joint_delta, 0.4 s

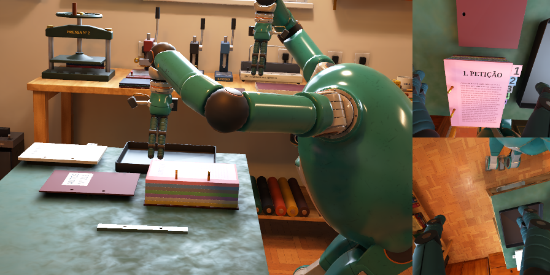R joints 137 89 -54 125 137 -112 -10, 308 -226 280, 0 0 -100, 0 100 0, 126, tips 0 -75 146, 12 74 147, -12 74 147. L joints 100 82 -50 107 99 -103 154, 492 289 123, 2 1 -100, 23 -97 0, 126, tips 0 98 129, 12 -97 132, -12 -97 132. Torso joints 366. Base. Camera 69 1699 538, 20 -95 -25, -97 -22 5

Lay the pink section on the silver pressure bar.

R499500499501499501500500 L474594519683570549595500t500500500i500499500m500500500
